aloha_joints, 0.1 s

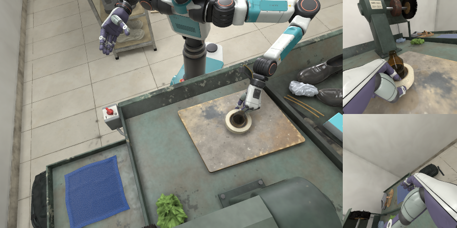R joints 1 142 50 136 -121 57 28, 549 -65 402, 73 67 -10, 60 -71 -38, 93, tips 15 -10 122, 21 103 119, 4 105 123, -13 105 119, -28 101 98. L joints 109 117 -107 134 56 -32 67, 443 410 48, 31 -38 -87, -89 -44 -12, 0, tips 16 -38 122, 16 -63 122, 7 -33 70, -8 -29 64, -17 -31 57. Torso joints 137. Camera 952 431 904, -38 -30 -87, -45 89 -11
[1.908, 2.040, -1.860, 2.332, 0.984, -0.551, 1.161, 0.00, 0.016, -0.038, 0.122, 0.016, -0.063, 0.122, 0.007, -0.033, 0.070, -0.008, -0.029, 0.064, -0.017, -0.031, 0.057, 0.018, 2.472, 0.874, 2.380, -2.115, 0.996, 0.497, 1.00, 0.015, -0.010, 0.122, 0.021, 0.103, 0.119, 0.004, 0.105, 0.123, -0.013, 0.105, 0.119, -0.028, 0.101, 0.098, 0.137]

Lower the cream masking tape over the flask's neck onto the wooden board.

[1.913, 2.035, -1.892, 2.327, 0.942, -0.536, 1.186, 0.00, 0.021, -0.076, 0.097, 0.024, -0.022, 0.102, 0.007, -0.033, 0.070, -0.008, -0.029, 0.063, -0.017, -0.031, 0.058, 0.018, 2.472, 0.874, 2.380, -2.116, 0.996, 0.497, 1.00, 0.015, -0.010, 0.122, 0.021, 0.103, 0.119, 0.004, 0.105, 0.123, -0.013, 0.105, 0.119, -0.028, 0.101, 0.098, 0.137]
